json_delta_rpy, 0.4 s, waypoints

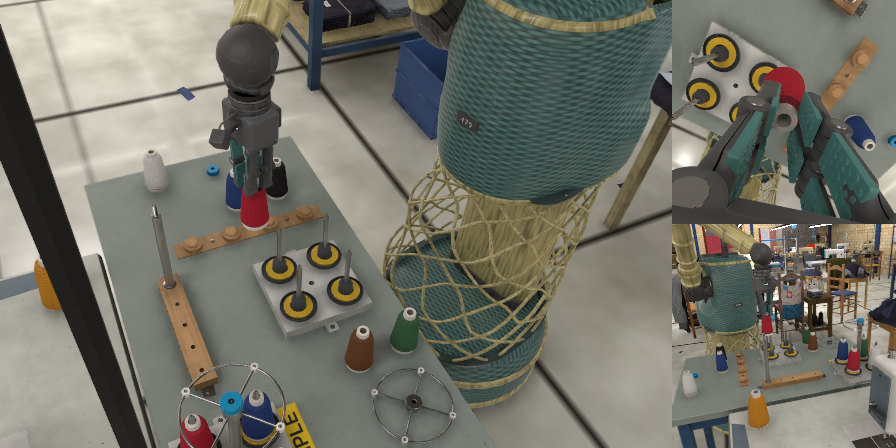R 725 -27 270, 0 -1 -100, 2 -100 1, 18. Base. Camera 1146 662 980, -47 -52 -71, -78 62 6

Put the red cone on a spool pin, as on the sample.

{"arm": {"position": {"x": -16.6, "y": 14.3, "z": 2.9}, "rotation": {"roll": 0.3, "pitch": 0.3, "yaw": 0.0}, "grip": 0.13}}
